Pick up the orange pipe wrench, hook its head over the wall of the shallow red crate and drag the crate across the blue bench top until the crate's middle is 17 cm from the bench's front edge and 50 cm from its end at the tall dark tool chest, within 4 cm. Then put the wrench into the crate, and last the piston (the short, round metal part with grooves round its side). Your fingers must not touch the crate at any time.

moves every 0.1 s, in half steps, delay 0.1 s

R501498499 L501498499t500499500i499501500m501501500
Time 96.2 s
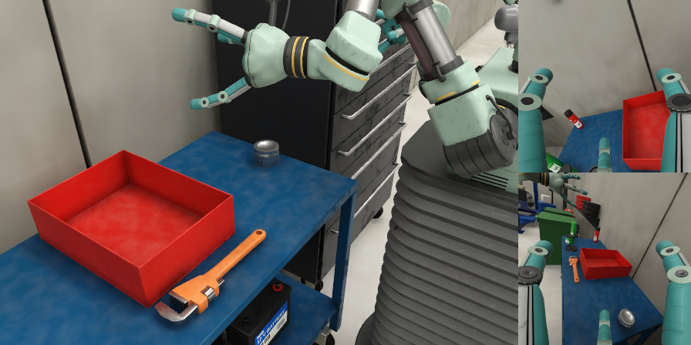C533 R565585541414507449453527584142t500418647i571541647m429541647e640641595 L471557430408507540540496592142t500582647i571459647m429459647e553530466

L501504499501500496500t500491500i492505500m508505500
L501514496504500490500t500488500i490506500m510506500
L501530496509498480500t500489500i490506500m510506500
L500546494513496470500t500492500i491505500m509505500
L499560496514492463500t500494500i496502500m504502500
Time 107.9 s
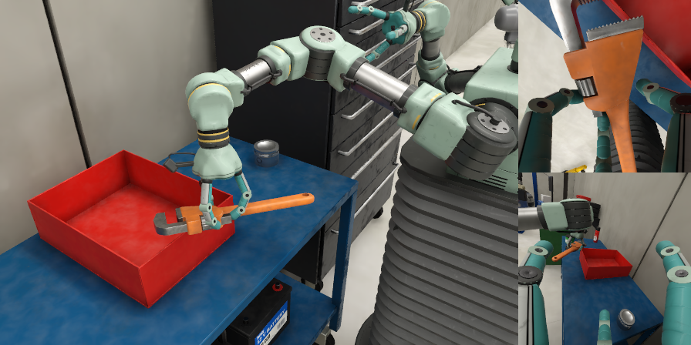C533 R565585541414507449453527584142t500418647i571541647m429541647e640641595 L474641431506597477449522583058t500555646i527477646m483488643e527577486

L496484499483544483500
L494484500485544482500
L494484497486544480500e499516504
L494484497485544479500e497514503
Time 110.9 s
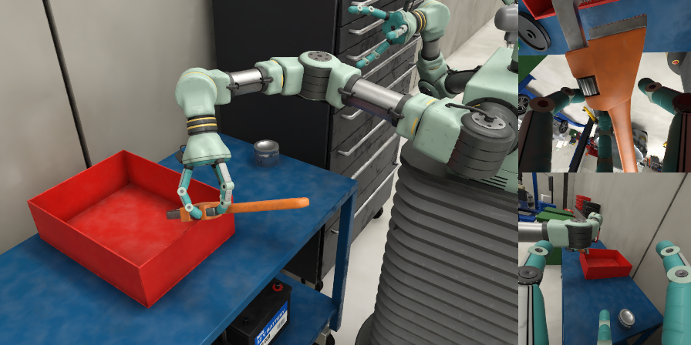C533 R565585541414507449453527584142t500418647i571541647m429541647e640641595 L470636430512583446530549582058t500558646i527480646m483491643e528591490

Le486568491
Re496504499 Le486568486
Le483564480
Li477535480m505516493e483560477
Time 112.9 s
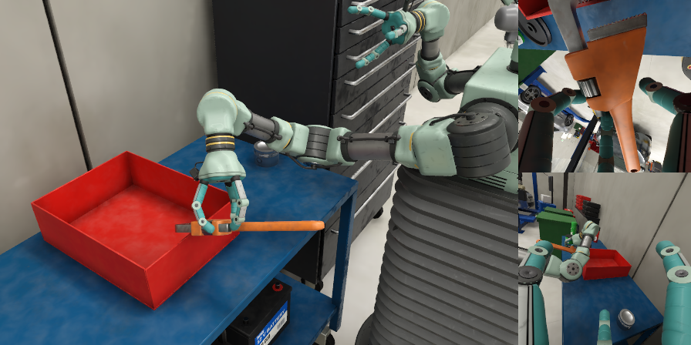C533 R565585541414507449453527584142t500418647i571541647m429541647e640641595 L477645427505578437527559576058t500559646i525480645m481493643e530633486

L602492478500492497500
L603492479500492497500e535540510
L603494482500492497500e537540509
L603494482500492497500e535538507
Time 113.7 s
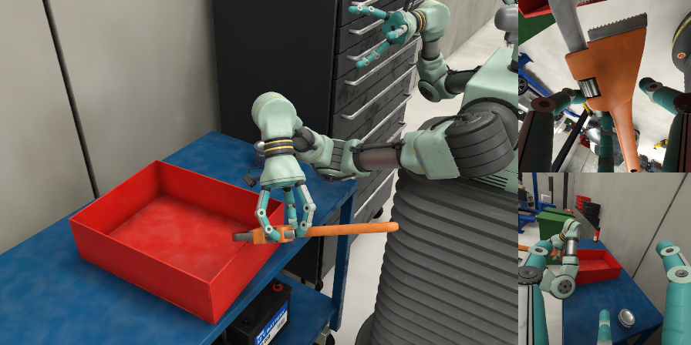C533 R565585541414507449453527584142t500418647i571541647m429541647e640641595 L510645421511578438520559578058t500559646i525480645m481493643e542646489

L578494491
L552494493500496497500
L530494496
hold
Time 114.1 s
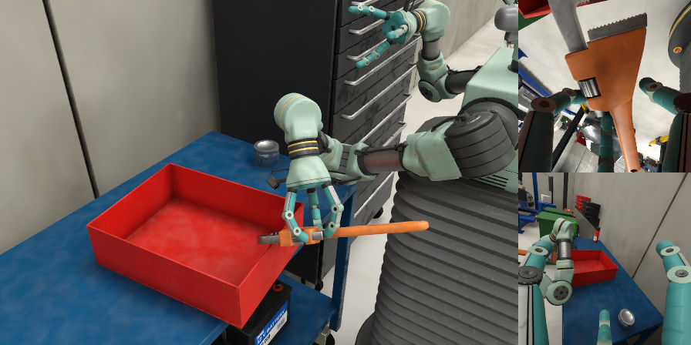C533 R565585541414507449453527584142t500418647i571541647m429541647e640641595 L521644420514578439517559579058t500559646i525480645m481493643e546649490

Li480534482
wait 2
L500476500
L496458501
R503496497 L483436506503502500500
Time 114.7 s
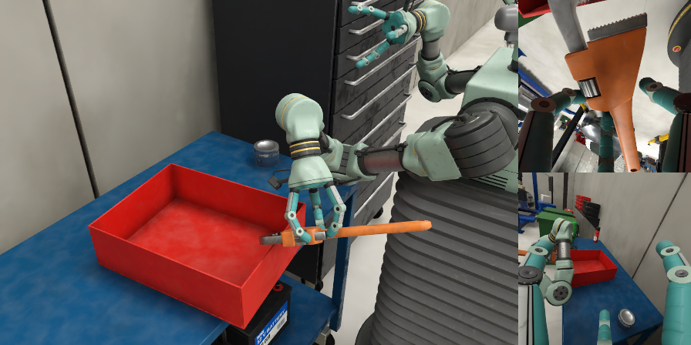C533 R565585541414507449453527584142t500418647i571541647m429541647e640641595 L522644420514578439517559579058t500559646i525480645m481493643e546649490

L465432513507504499500
L429450522517506500500e455420514
L398476533524510499500
L374498540531512500500
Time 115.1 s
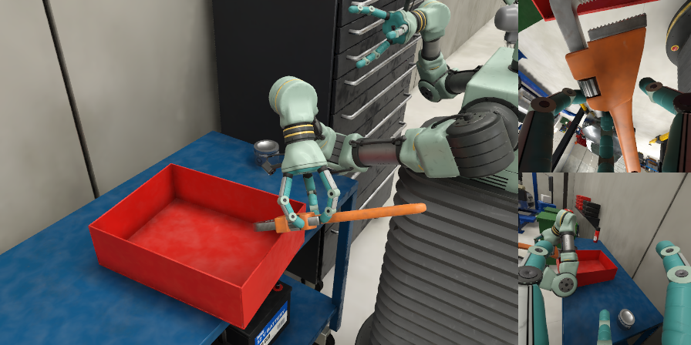C533 R565585541414507449453527584142t500418647i571541647m429541647e640641595 L517635422514580441519556580058t500559646i525480645m481493643e539640491

L364508542534514500500
L363512543537516500500
L363512543537516500500
L361512544537516503500
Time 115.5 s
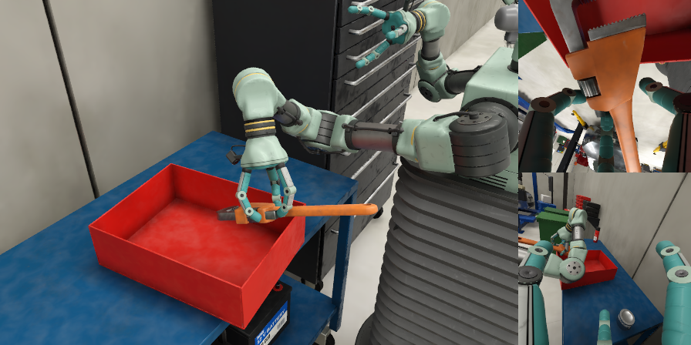C533 R565585541414507449453527584142t500418647i571541647m429541647e640641595 L496637428511588454525542587058t500559646i525480645m481493643e533625492

L361512544537516503500e442418456
L361512544537516506500e442428445
L363512543537518506500e437428430
L363510543537518506500e438434418
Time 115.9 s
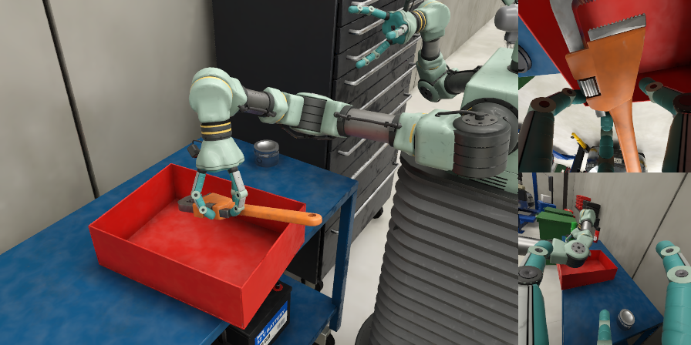C533 R565585541414507449453527584142t500418647i571541647m429541647e640641595 L473641436507595471532526591058t500559646i525480645m481493643e524612486

L364514542537518506500e433442403
L375532539534516506500e437466399
L395556533530512507500e448490399
L431588524521508507500
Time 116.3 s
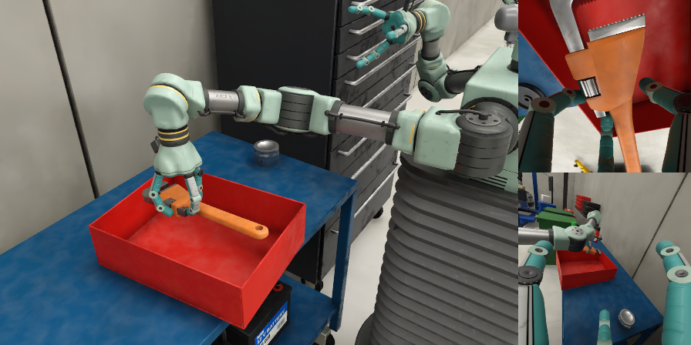C533 R565585541414507449453527584142t500418647i571541647m429541647e640641595 L451645443503599488540510591058t500559646i525480645m481493643e514603472

L465614513513504504500m507516492
L490630504
L500632500
L504616499
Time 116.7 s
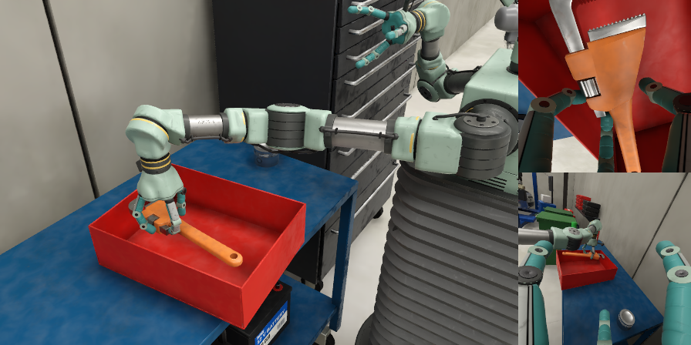C533 R565585541414507449453527584142t500418647i571541647m429541647e640641595 L441662446501600496543503590058t500559646i525480645m481493643e510610463

L504594499
L504566499
L504542499
L506520500
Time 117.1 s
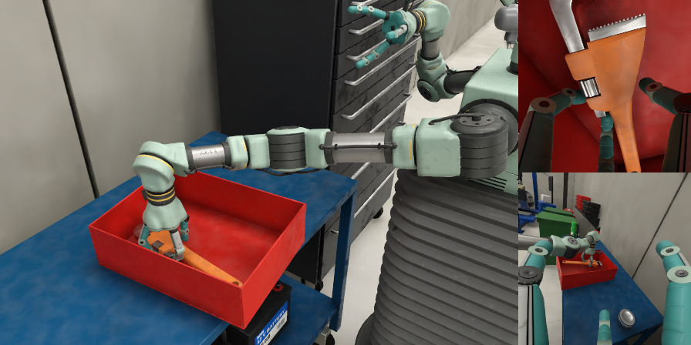C533 R565585540414507449453527584142t500418647i571541647m429541647e640641596 L441680446501600497543503590058t500559646i525480645m481493643e510621461

hold
hold
hold
hold
